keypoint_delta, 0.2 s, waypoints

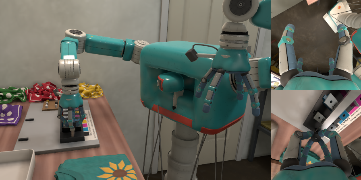R -228 401 820, -1 100 0, 99 1 14, 21, tips 0 -17 123, 17 0 122, 0 18 122, -17 0 123. L 216 187 524, 0 100 -1, -64 1 77, 126, tips 0 73 123, 73 0 123, 0 -73 123, -73 0 123. Base. Camera 488, 1 30 95, 100 -3 0

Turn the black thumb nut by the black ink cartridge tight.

R500500500515501501486501499t500506497i492500496m500492496r509500496 L500500500
